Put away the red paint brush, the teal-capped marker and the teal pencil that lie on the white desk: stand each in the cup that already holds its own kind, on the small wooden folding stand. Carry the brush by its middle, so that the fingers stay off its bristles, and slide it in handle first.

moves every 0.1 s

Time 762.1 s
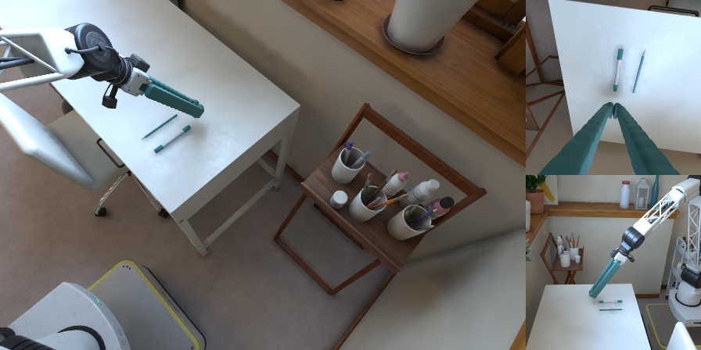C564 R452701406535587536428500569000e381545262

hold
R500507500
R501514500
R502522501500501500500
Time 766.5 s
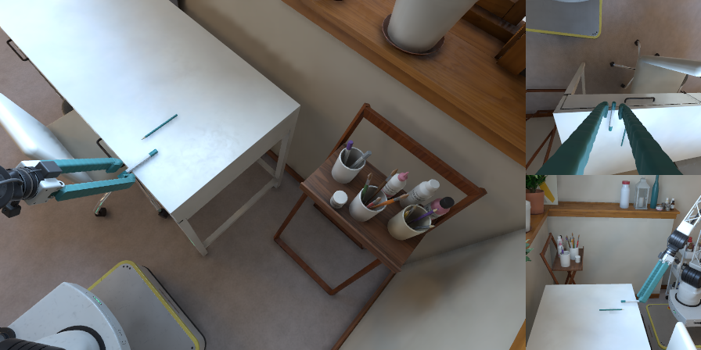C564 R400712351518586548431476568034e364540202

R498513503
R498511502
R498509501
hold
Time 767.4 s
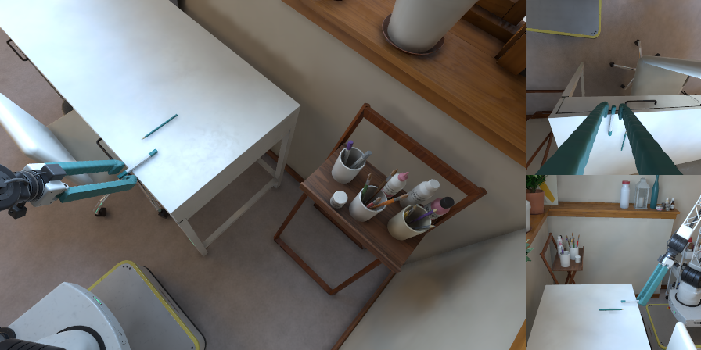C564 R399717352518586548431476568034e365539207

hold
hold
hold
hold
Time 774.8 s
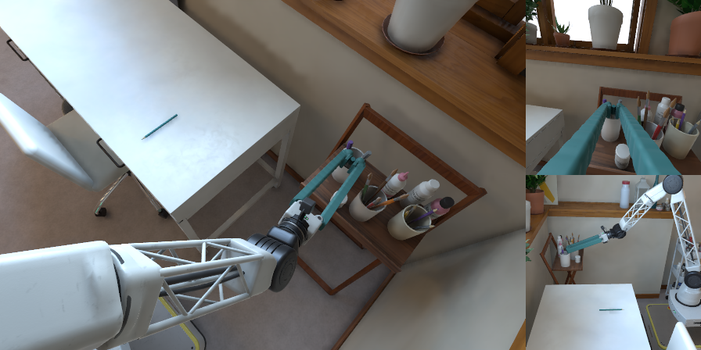C564 R571686355559534573577503436012e431553245

hold
R500500500
hold
hold
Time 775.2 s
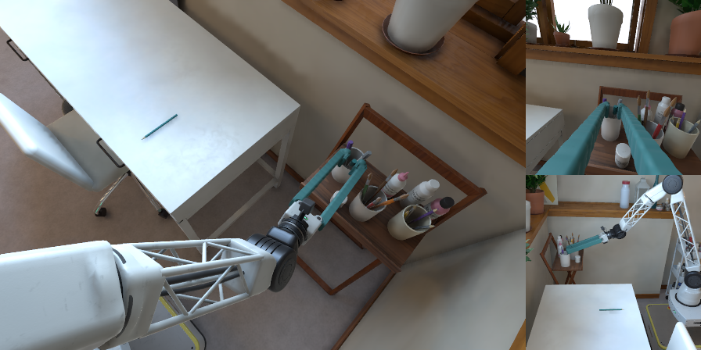C564 R571686355559534573577503436026e431553245

hold
hold
R496496495
R491492488
R485487480
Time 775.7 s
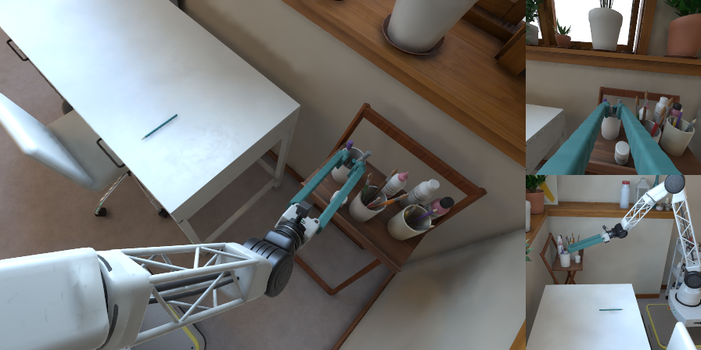C564 R569684351559534573577503436026e428552243

R480485475499499499475
R472481467497495497500
R468480462495492495500
R462480465491486491500
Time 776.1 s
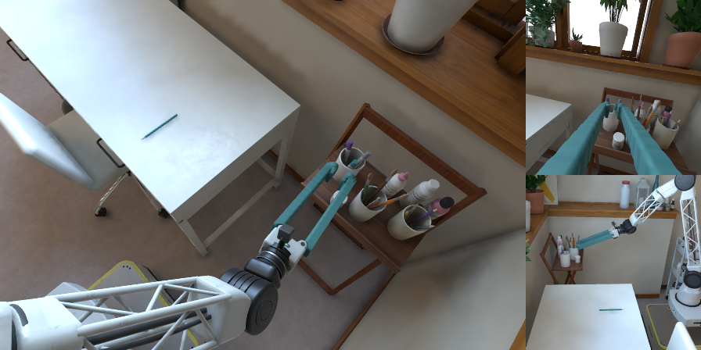C564 R556676337556534576581495442021e416547233

R458482477488481487500
R463488506486478484500
R472494536485477483500
R480500553484476483500
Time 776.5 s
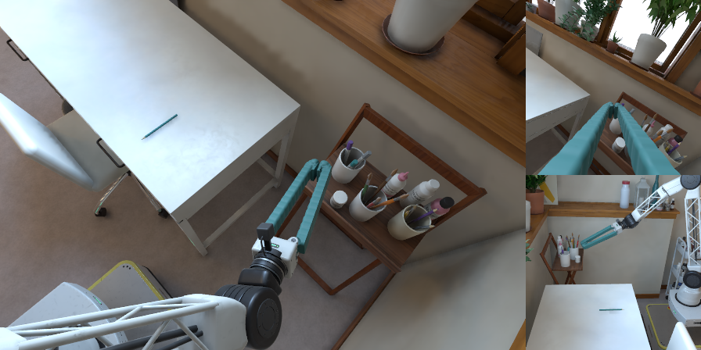C564 R543672343540539583590465473000e408544229

R484500556484475483500
R488502557485475483500
R489502557486475483500
R485505556486475483500
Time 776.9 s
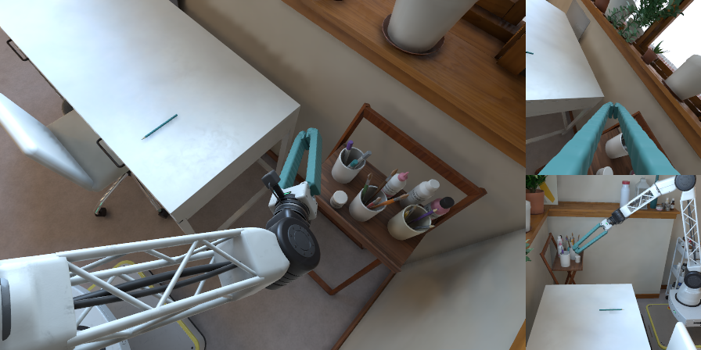C564 R538673367522552583581443514000e414547237

R480506554486476482500
R473507550486476482500
R467508546486476483500
R462510541486476483500
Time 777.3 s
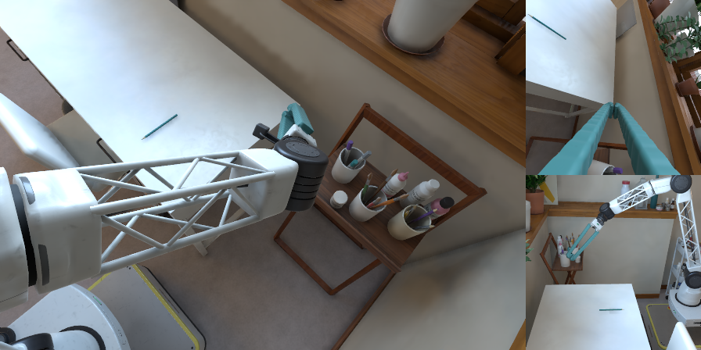C564 R526676388509566574553433553000e418549248

R458512537487476483500
R454512532487476483500
R452513528486476483500
R450513524486476483500
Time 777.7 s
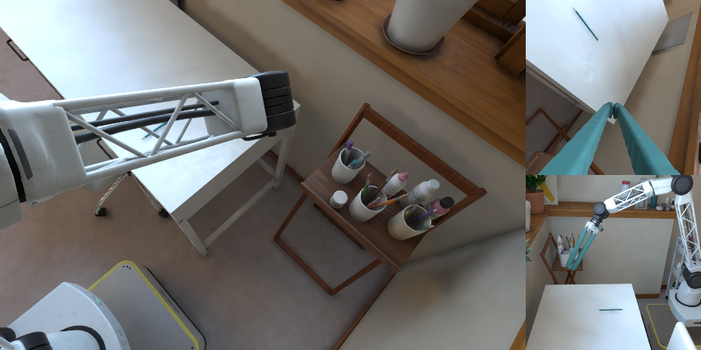C564 R506682401504579561513439579000e414550257

R450514521486477483500
R450514518486477483500
R450513515486477484500
R450514513486478485500
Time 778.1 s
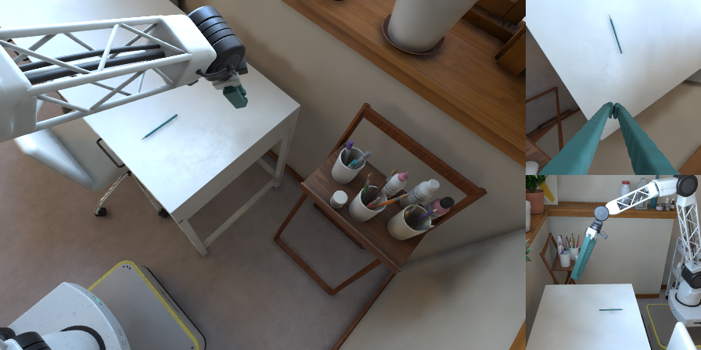C564 R485688409508589544472460587000e405550265

R451514511486478485500
R451514510487479485500
R451513508488480486500
R450514508489482488500
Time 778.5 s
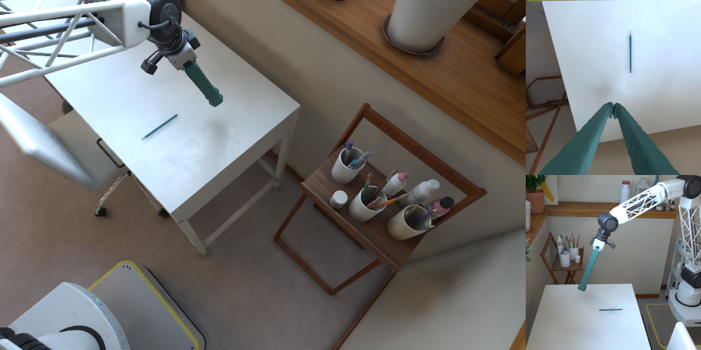C564 R465693414518594530440486579000e395550272

R448515508490484490500
R450515507492488493500
R457512505495493496500
R467509504498497499500
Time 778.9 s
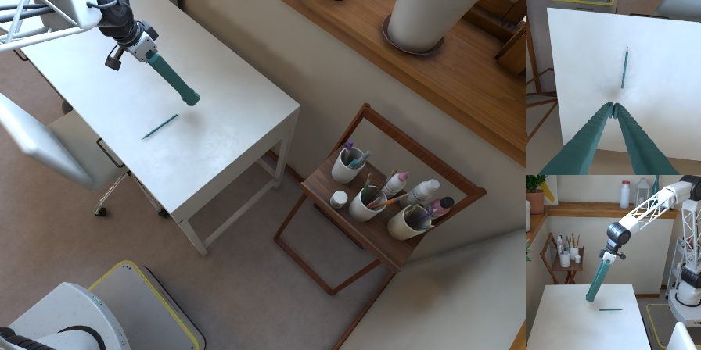C564 R445699417524594523429501570000e386551278

R477506503
R486504502500499502500
R491503501
R495502501
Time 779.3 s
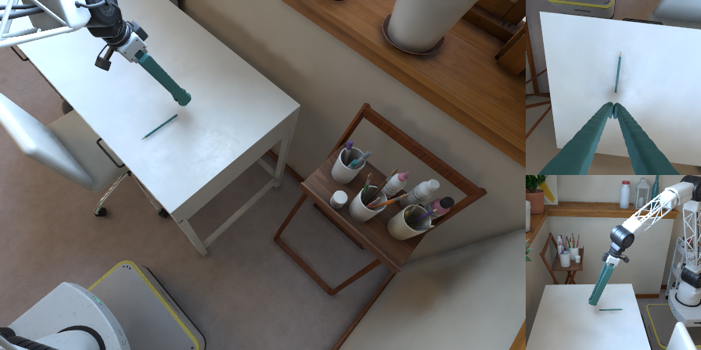C564 R439701418523594523428501570000e383551279

hold
R499500500
hold
hold
hold
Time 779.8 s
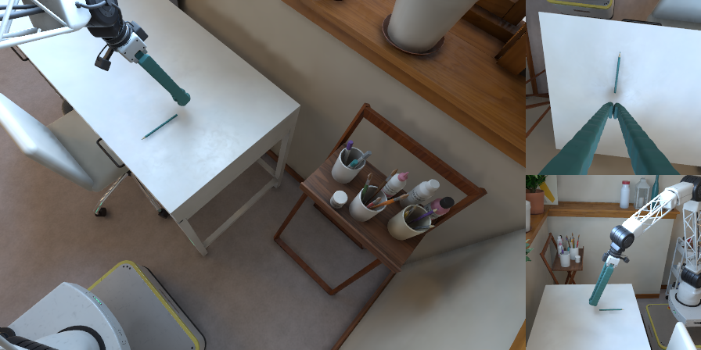C564 R439701418523595523428500570000e384551279

R502507499
R504515499
R506523499
R506525498
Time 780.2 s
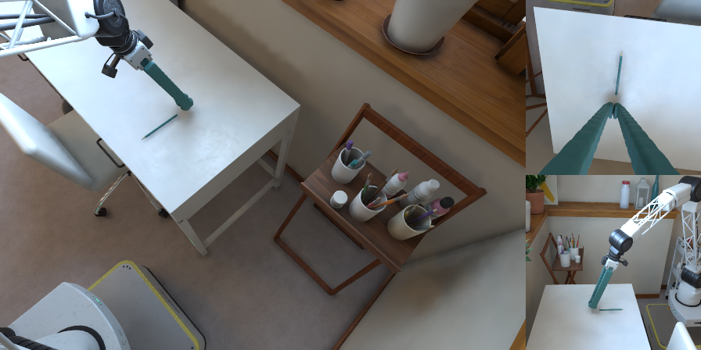C564 R441708418523595523428500570000e385552281

R501522494
R495514489
R490506485
R486502483
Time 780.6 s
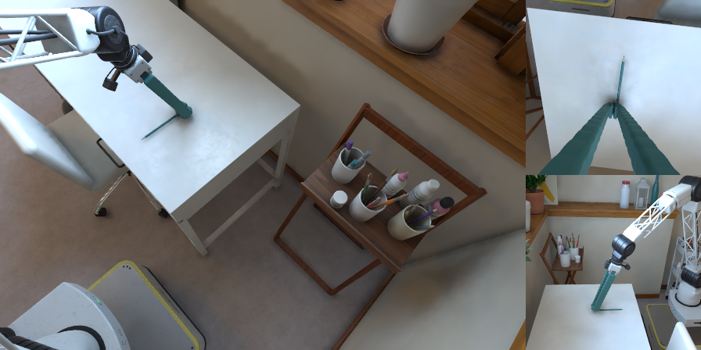C564 R438714413523594524428500570000e384551280

R480499479
R476499475
R472500469
R469500466
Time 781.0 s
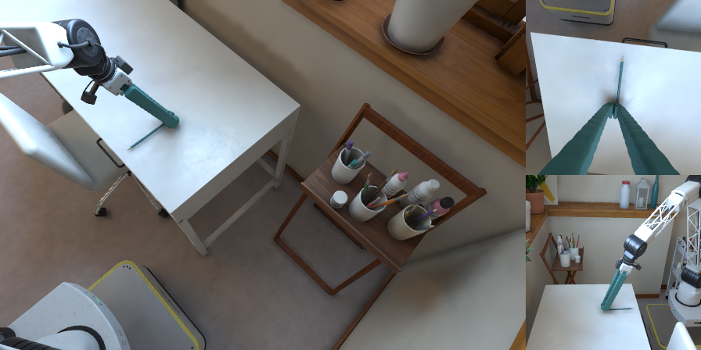C564 R427713402524594524428500570000e379548271

R470500468
R474500472
R479500477
R484500482
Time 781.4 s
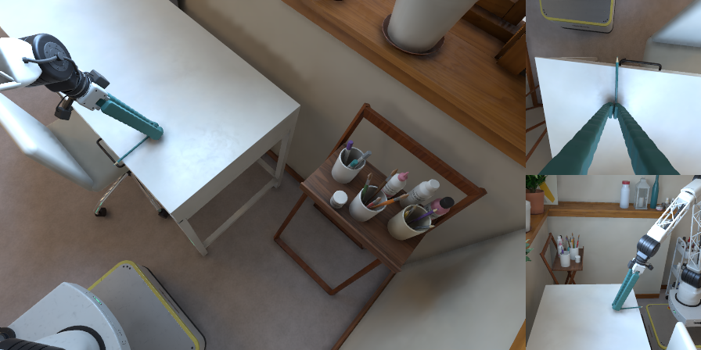C564 R417713391524594524428500570000e374544259

R488500487
R491500490
R493500492
R495499494499500501534
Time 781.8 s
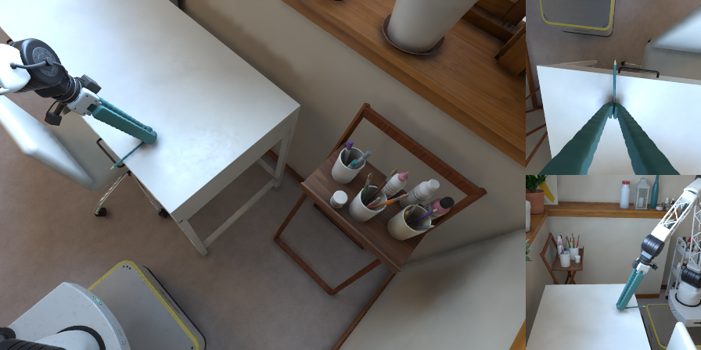C564 R413713387523594524428500570000e372543255

R498493498500500501500
R500485500501500501500
R497478496503500504500
R491478489506500507500
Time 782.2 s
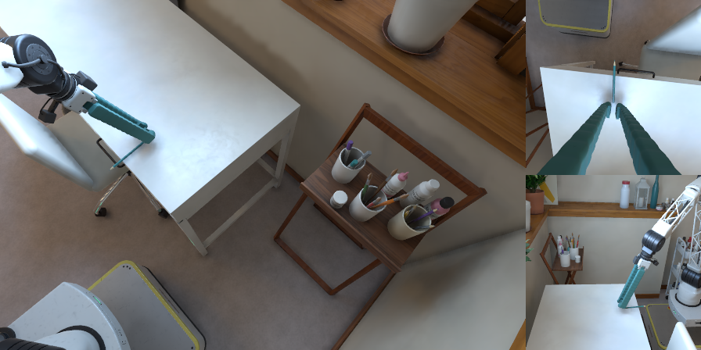C564 R411707385520594527428495570019e372542250

R483485478510500510500
R475495470512500512500
R474499468512500512500
R477500471510500511500
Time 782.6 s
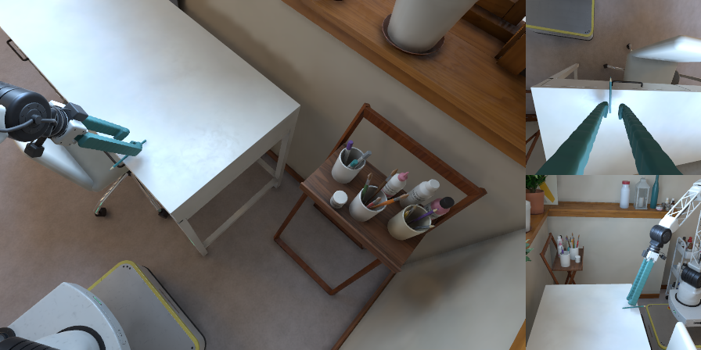C564 R401704374506590543431473567034e369539226

R479501473508500510500
R479500474507500508500
R479500473505500506500
R479501474503499504500
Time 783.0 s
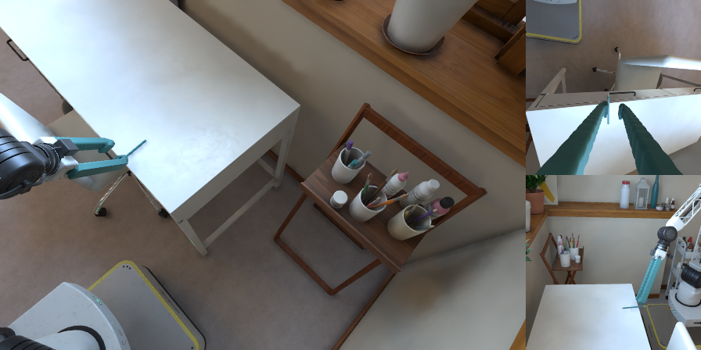C564 R393705362497585552435459564034e364539210

R483501479
R488500486
R493500492499500501500
R496500495
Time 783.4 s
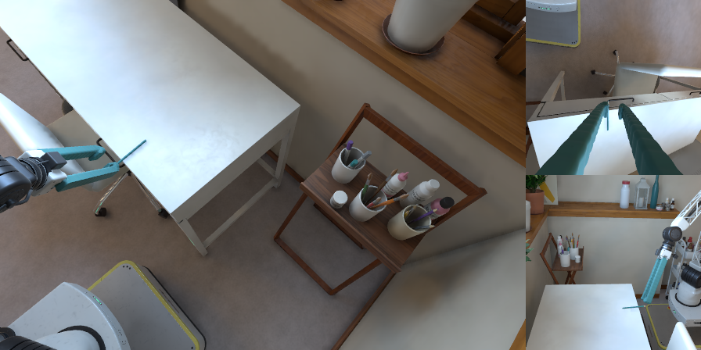C564 R388705357496585553435458563034e362540201

hold
hold
hold
R505502499499498500500
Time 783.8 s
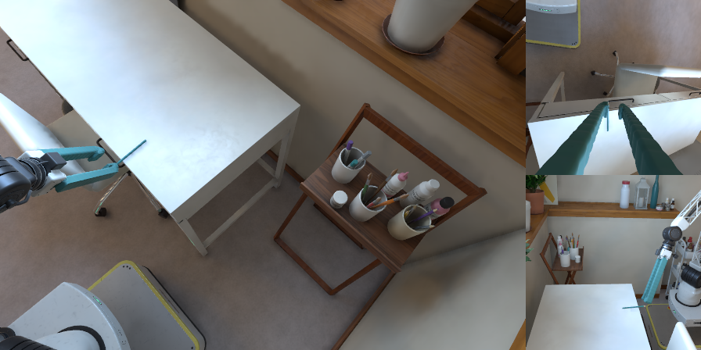C564 R388705357496585552435458563034e362540201

R511505500499496500500
R513510502500494500500
R512514503500494500500
R506518504500496500500
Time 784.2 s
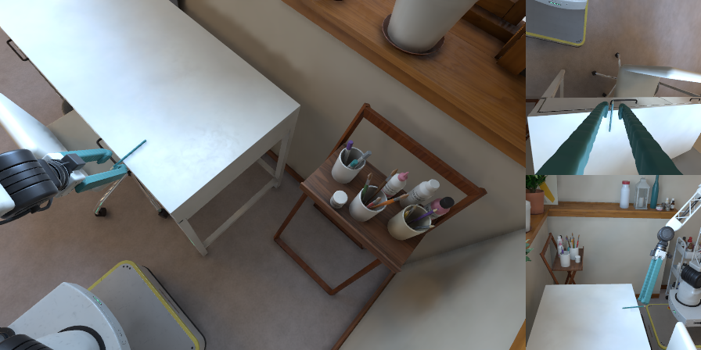C564 R393709357491585552430457557034e363539209

R498520504
R494518504
R494513504
R496509503
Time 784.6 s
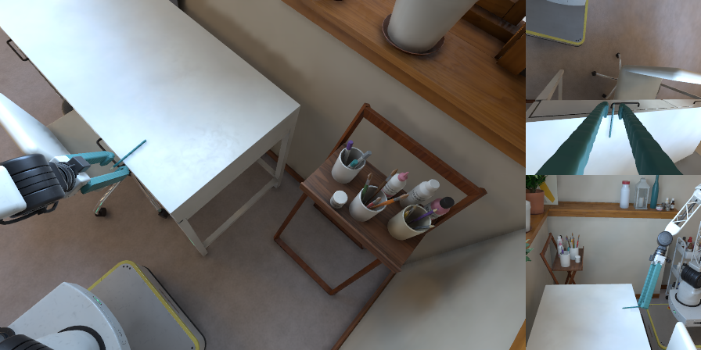C564 R391716359491585552429458557034e366539216

R497508502
hold
hold
hold
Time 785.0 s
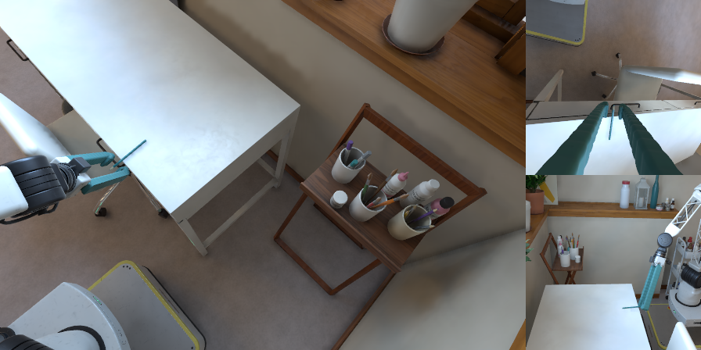C564 R390718360491585552430458557034e367539218

R500500500500500500466
hold
hold
hold
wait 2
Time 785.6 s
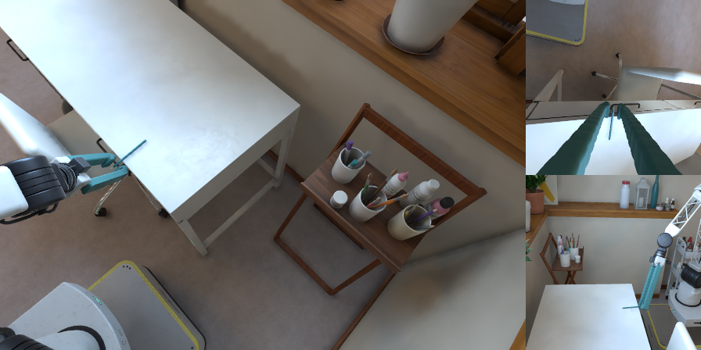C564 R390718360491585552429458557020e367539218

hold
hold
hold
hold
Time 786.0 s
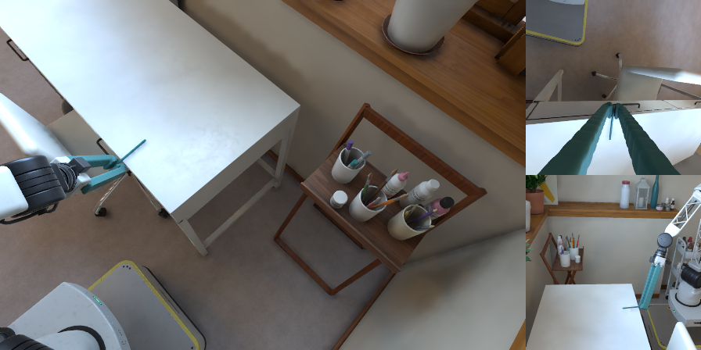C564 R390718360491585552429458557006e367539218

hold
hold
R500498500
R500493500
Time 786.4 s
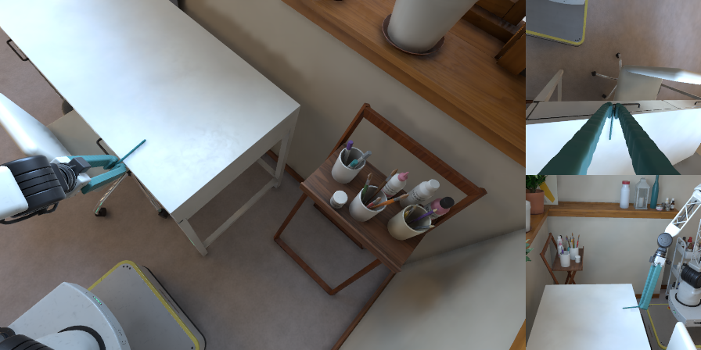C564 R390717360491585552430458557006e367539218

R500487500
R500481500
R500478500
R500480500
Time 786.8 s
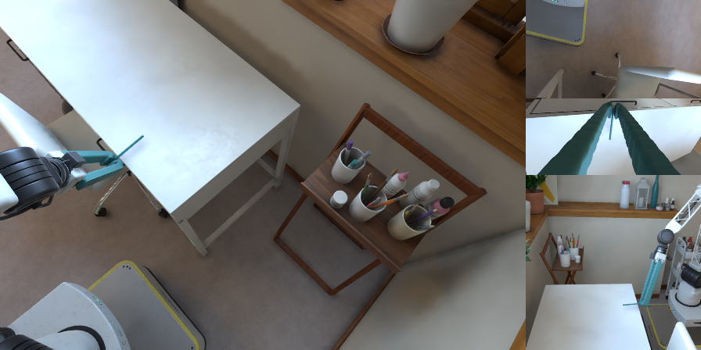C564 R390710360491585552429458557006e364539212

R500486499
R501493500
hold
R500500500
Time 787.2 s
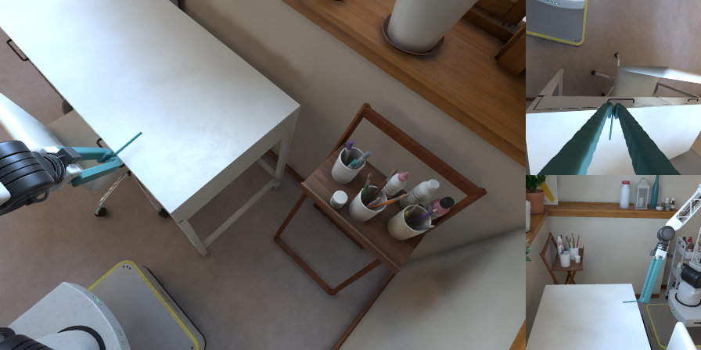C564 R390706360491585552429458557006e363539209

hold
R501499500
R506498499
R514496497
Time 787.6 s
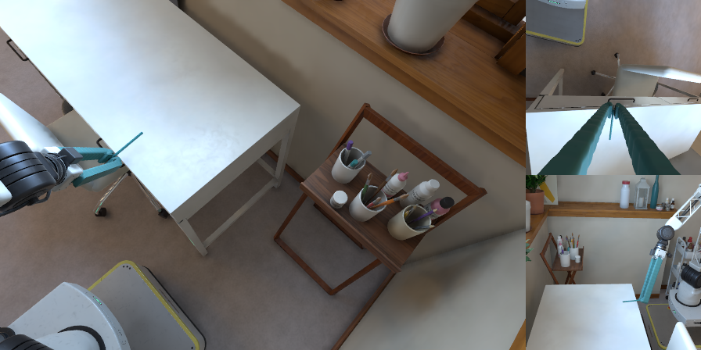C564 R392706359491585552429458557006e363539209

R525493495500501500500
R533490493500502500500
R538489493501503501500
R539489493501504502500
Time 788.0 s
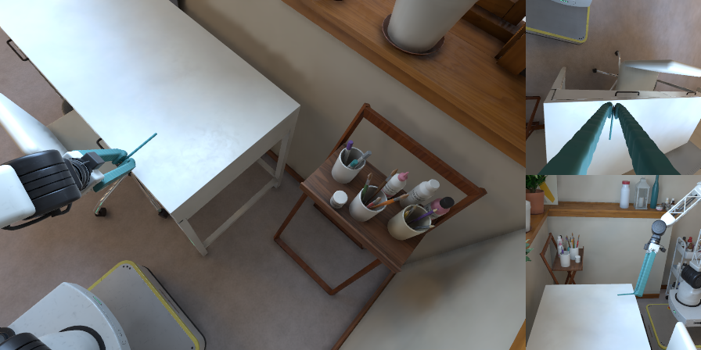C564 R406701356489583554432454557006e362539210

R539490492501505503500
R537490492501507504500
R536490493502509505500
R535491493502509505500
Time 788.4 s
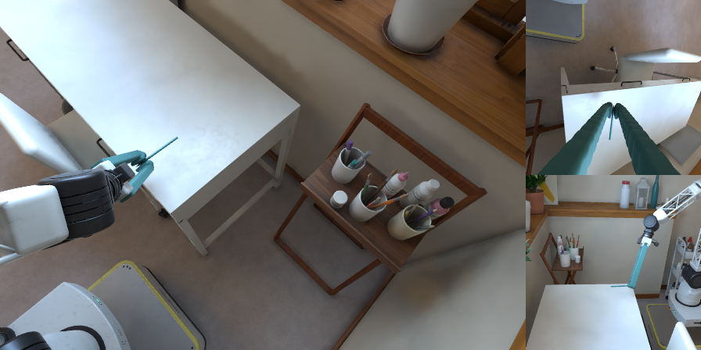C564 R421696353487580558442446561006e363539213

R535491493503509506500
R535490493504510508500
R535490494504511509500
R536490494504512510500
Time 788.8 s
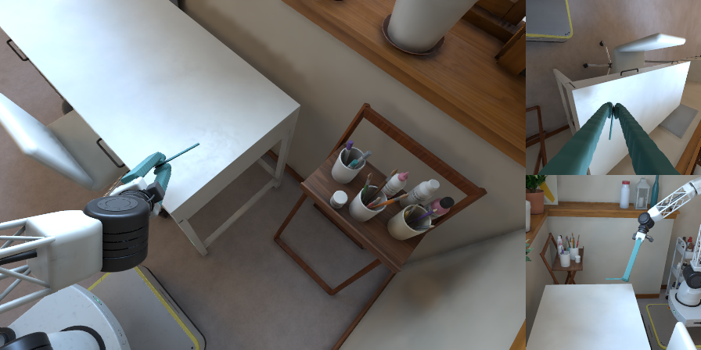C564 R436692350485574565459435564006e367539218

R538489493504513510500
R541488492505513511500
R543487492506514512500
R546486492506515513500
